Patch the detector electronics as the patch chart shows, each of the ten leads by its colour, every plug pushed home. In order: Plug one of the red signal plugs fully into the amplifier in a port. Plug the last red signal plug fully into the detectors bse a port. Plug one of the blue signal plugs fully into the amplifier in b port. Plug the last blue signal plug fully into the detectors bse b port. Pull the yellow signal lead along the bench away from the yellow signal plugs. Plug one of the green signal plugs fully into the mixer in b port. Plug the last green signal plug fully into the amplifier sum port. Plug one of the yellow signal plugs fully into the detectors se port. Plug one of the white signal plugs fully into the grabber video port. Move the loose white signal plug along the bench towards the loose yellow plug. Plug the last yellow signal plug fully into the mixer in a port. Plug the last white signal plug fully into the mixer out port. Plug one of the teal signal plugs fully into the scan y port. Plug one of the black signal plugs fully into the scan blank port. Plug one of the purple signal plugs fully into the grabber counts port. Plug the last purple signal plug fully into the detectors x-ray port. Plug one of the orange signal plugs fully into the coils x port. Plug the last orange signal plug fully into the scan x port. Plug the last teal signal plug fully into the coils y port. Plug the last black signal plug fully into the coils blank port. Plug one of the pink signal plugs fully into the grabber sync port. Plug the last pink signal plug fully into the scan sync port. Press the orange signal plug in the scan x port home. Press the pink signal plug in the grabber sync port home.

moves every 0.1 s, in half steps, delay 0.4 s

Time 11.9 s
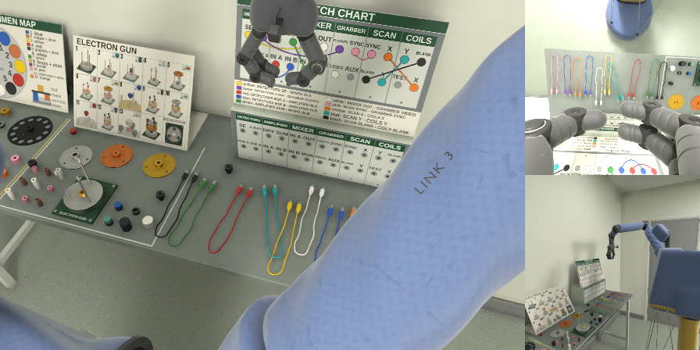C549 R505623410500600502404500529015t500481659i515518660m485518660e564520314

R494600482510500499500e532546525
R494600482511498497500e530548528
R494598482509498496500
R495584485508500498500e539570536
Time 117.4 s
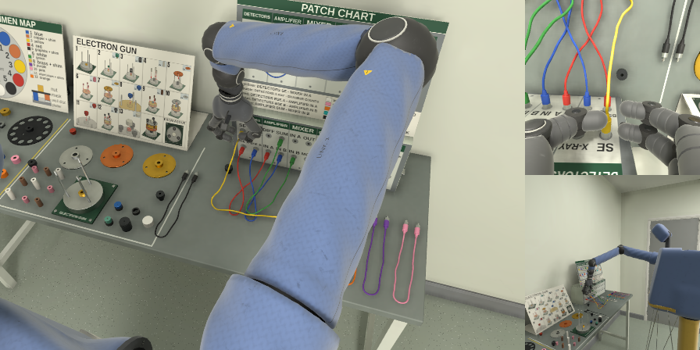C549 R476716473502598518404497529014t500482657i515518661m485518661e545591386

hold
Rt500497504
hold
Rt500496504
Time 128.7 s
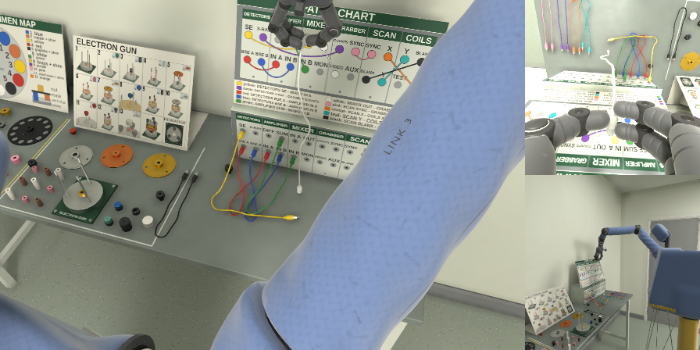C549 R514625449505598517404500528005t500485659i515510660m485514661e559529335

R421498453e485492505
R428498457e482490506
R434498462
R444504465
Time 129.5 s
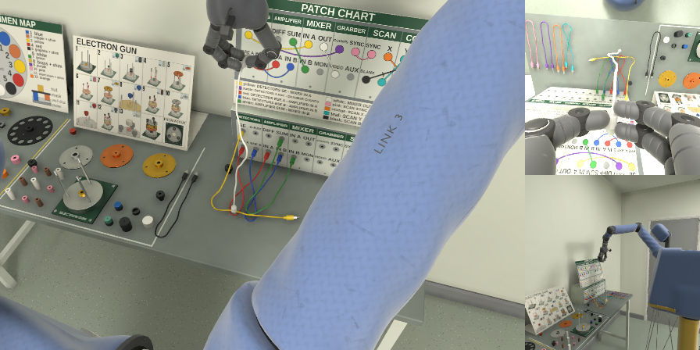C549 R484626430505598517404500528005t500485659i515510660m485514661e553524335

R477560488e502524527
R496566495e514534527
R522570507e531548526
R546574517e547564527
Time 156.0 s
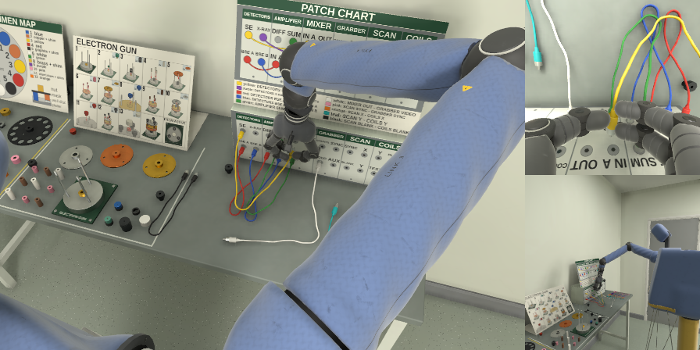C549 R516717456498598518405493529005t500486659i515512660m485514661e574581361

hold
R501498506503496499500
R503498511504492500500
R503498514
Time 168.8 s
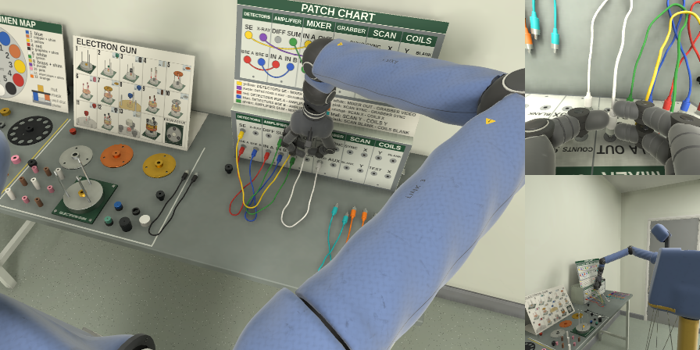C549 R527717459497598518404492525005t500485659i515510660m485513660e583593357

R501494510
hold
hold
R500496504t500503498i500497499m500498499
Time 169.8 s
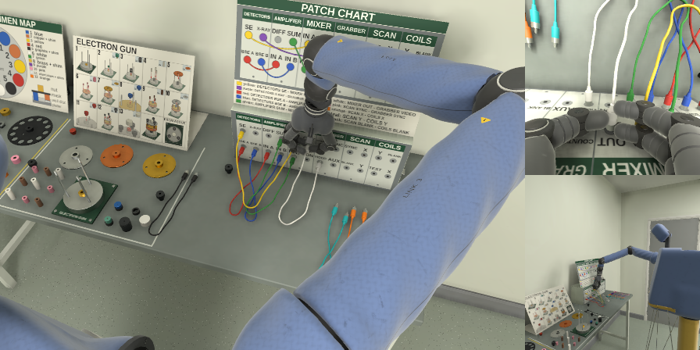C549 R527717461497598518404492525006t500484659i515511661m485513660e583594357

R484498492
R490500505e492500509
R499498513
R502496515t500500499
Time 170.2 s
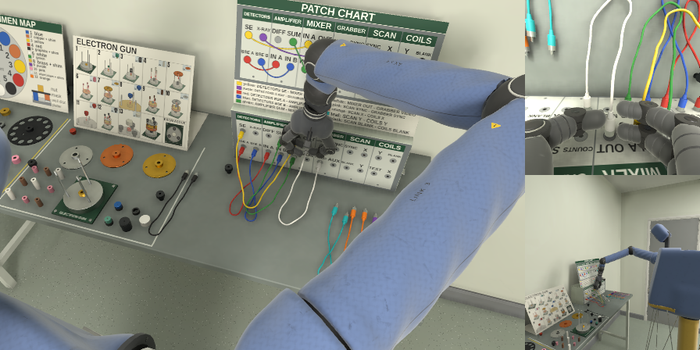C549 R525716457495598519405490528014t500480659i515516661m485517660e586594354

R502496513
R502494515
R500494514t500501500
R498496511
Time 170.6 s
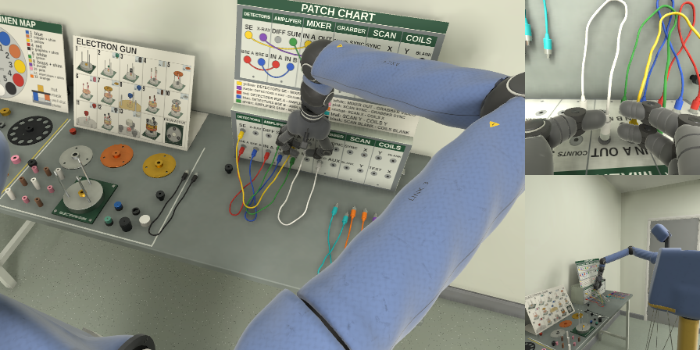C549 R524716458495598519405490528015t500480659i515518661m485517660e584594356

hold
Rt500502500
hold
R497496508
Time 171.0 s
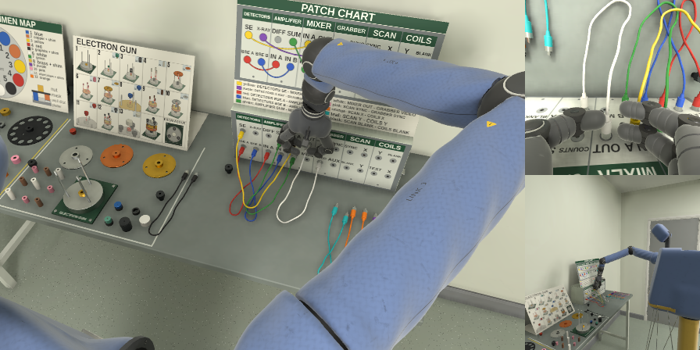C549 R525716459495598519405490529015t500480658i515518661m485517660e583594356

R499494494t500503501
R498488480
R499470476
R504452474t500500499
R521460459499502497500t500499499e524480465
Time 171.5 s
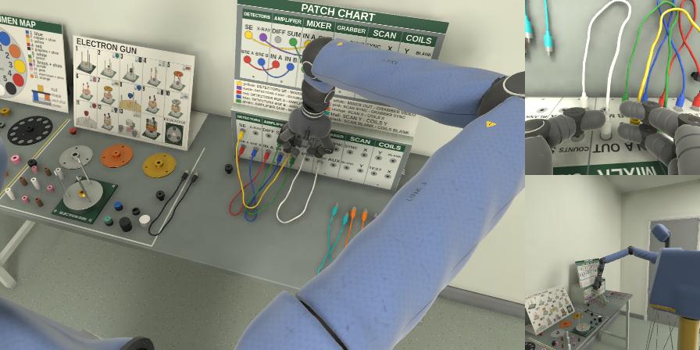C549 R525716459495598519405490529015t500481659i515518661m485517660e584594356

R544482438498504496500t500498500e535488451
R560496422499506494500e547498435
R567498415497506493500e550498427
R569500411496506495500e548502426
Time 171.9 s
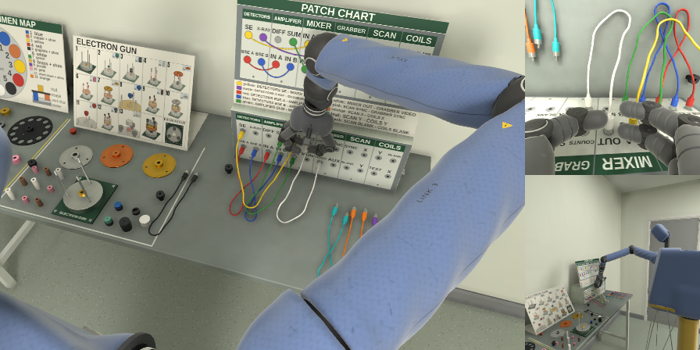C549 R527710453496598519405490529013t500482658i515518661m485517660e588590350

R567506415496506495500e545508427
R563532426497506493500e540524440
R556558441497506493500e527530460
R541568464497506493500e517536484
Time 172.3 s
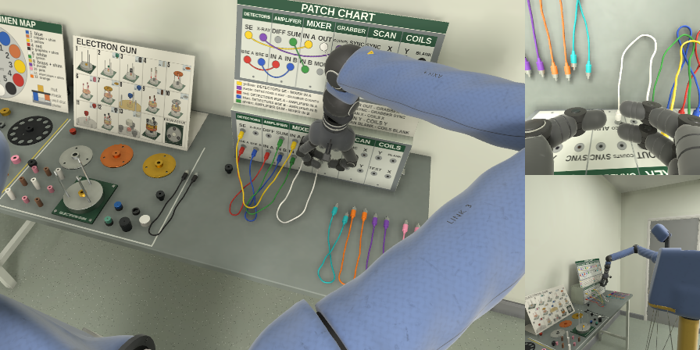C549 R539709438500598519406494533014t500481659i515518661m485517660e596589339

R525560483497506493500e503532507
R510534495
hold
hold
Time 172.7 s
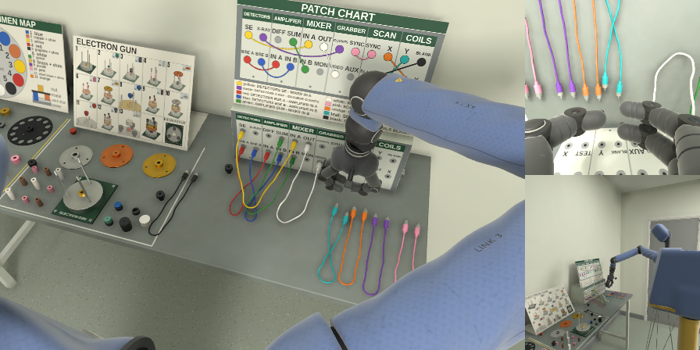C549 R553718424504598517407498537014t500481659i515518661m485517660e604592326

hold
hold
hold
R493518493500498500500
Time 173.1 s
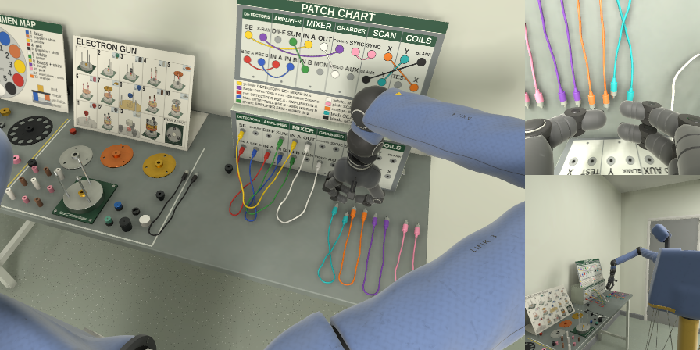C549 R555725423507598516408500539014t500481659i515518661m485517660e605596326

R487542487500496500500
R485564486500494500500
R487572490500494500500e500542514
R493566493e499534513
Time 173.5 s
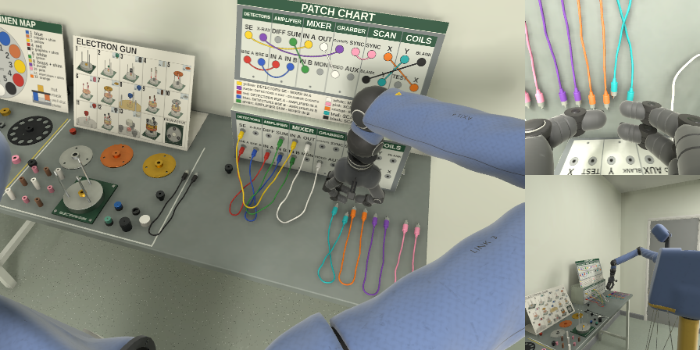C549 R555726422507598516408500538014t500481659i515518661m485517660e605597326

R495550497
R497536498
R497526498
R497516498
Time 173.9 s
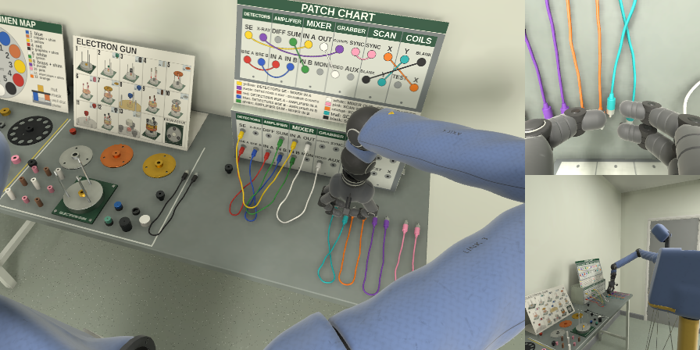C549 R553739420506599515406500535014t500481659i515518661m485517660e605603329

R497506498
hold
Ri500500499
Rm500502501
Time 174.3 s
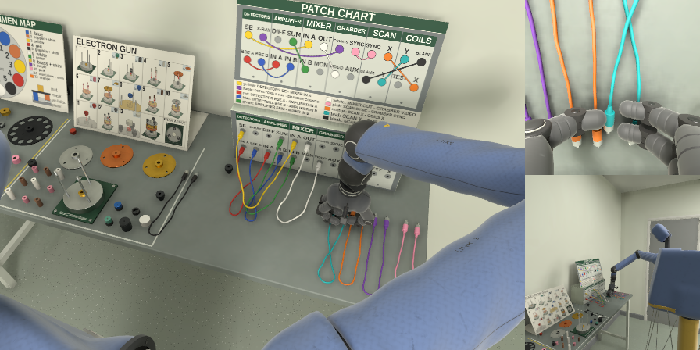C549 R553747420506599516406500535014t500481659i515518661m485516659e604608331

Rm500502502
Rt500505500i500496500m500498502
Rm500496501
Rt500505500i500495501m500496501
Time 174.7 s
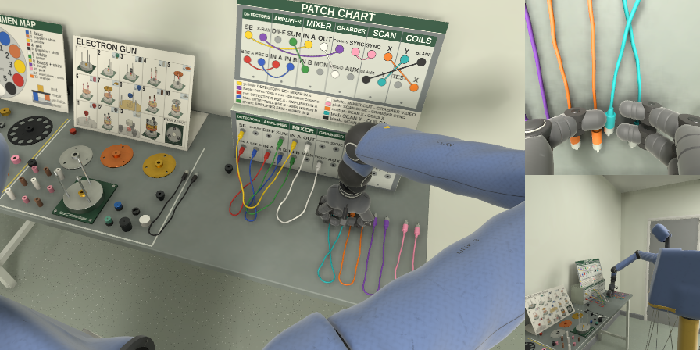C549 R553747420506599516406500535014t500481659i515517660m485516659e604608331

Rt500504500i500495500m500495500
Rt500499500i500495500m500500499
Rt500500499i500499499m500498499
Rt500502498i500498499m500497498
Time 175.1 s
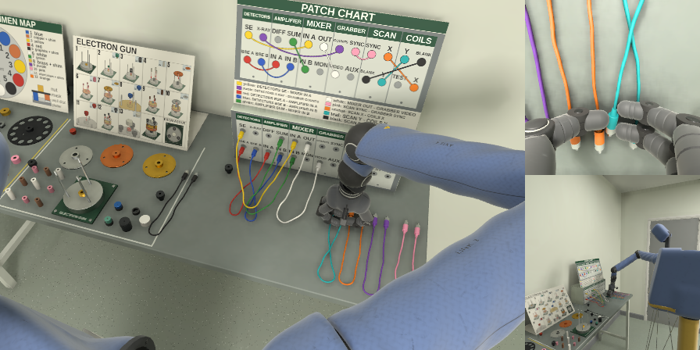C549 R553747420506599516406500535007t500485659i515514660m485514661e604608331

Rt500505497i500497498m500495498
Rt500506497i500496498m500494498
hold
hold
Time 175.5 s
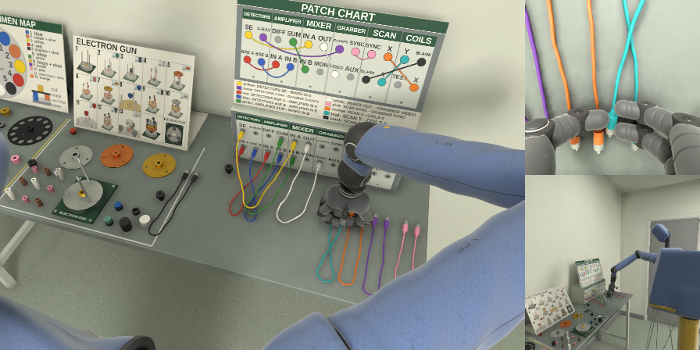C549 R552747420506599516406500535006t500484659i515512660m485513660e604608331

R495490497
R495482492
R494468487
R491454480e506476483
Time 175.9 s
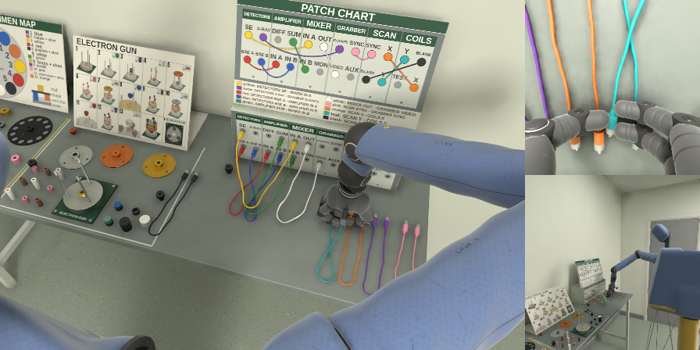C549 R553747420506599516406500535005t500485659i515511660m485513661e604608331

R487434475
R484418469
R484404462
R484396462498498499500e512454458
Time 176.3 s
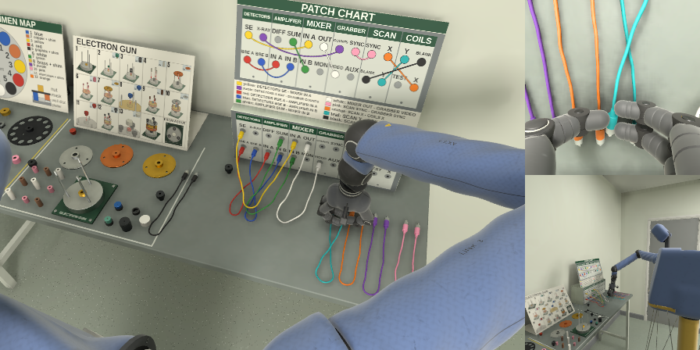C549 R552742418506598516406500535005t500485659i515511660m485513661e605605328

R486392470e506446464
R486386482497498501500e501444468
R490388501497498501500e497450479
R496390521498498499500e491452492
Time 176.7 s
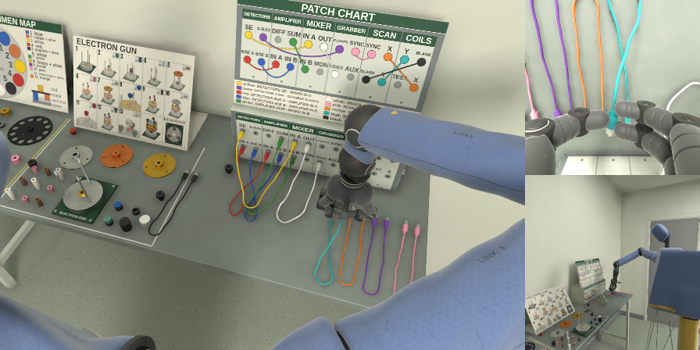C549 R549726412506598517406500535005t500485659i515511660m485513661e607599322

R500396545498498499500e482452510
R503404563498496499500e475454525
R508414578e471460536
R512424583498498499500e469466542
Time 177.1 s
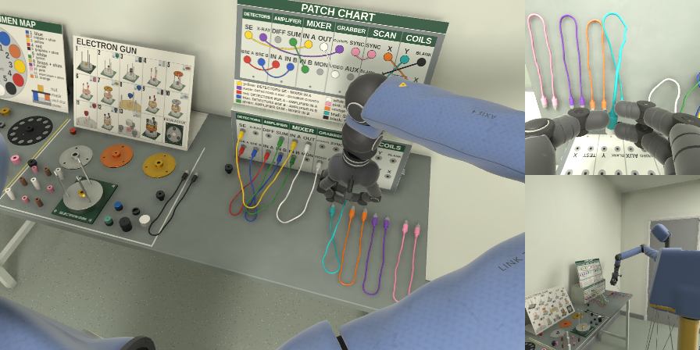C549 R548701410506598517406500533005t500485659i515511660m485513661e607585315

R511424580500498500500e466462540
R509416576500496500500e454436535
R508408566e454432528
R507398556501498498500e460444522
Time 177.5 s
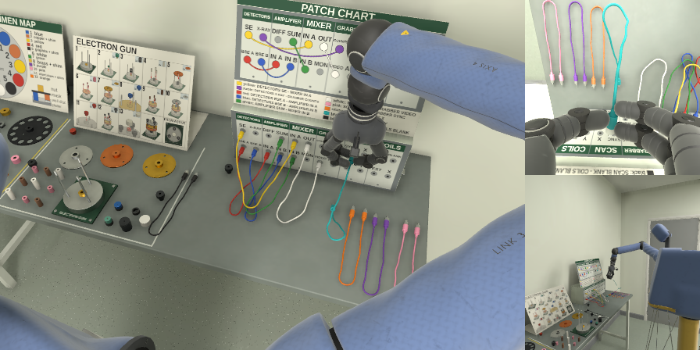C549 R550683425505599516405500531005t500485659i515511660m485513661e601576322

R505392541501498498500e465448514
R502396527501498498500e458432502
R499404516501498498500e460434496
R499420506e473454495
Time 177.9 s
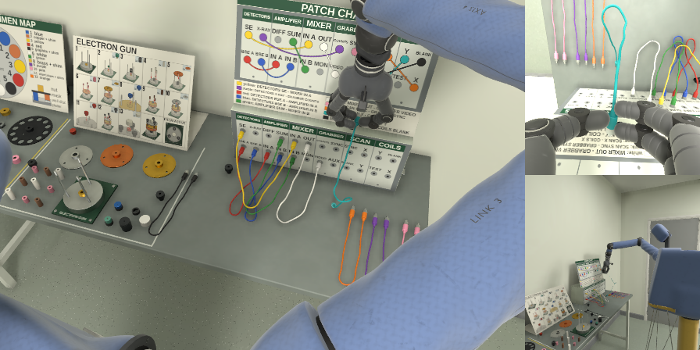C549 R552664440505599516404500529005t500485659i515511660m485513661e592562328

R497456501
R498484499
hold
R497498498
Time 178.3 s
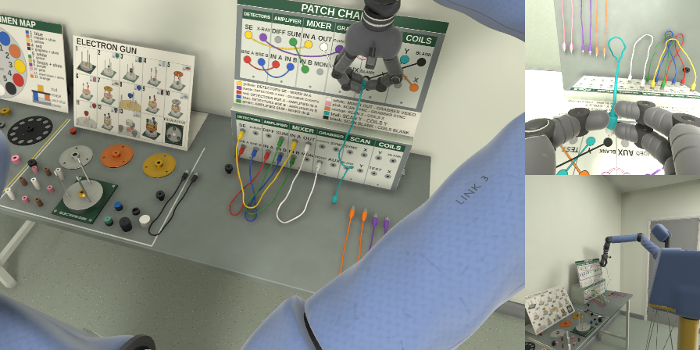C549 R553645444505599516404500528005t500485659i515511660m485513661e584549327

hold
R495494497500498500500
R495490497
R490464496
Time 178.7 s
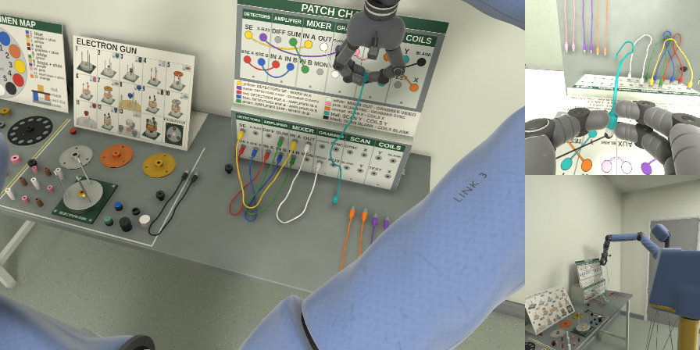C549 R553644445505599516404500528005t500485659i515511660m485513661e584549327

R482434496e474460493
R474424493e460440489
R464430489e465450492
R459448486e478472498
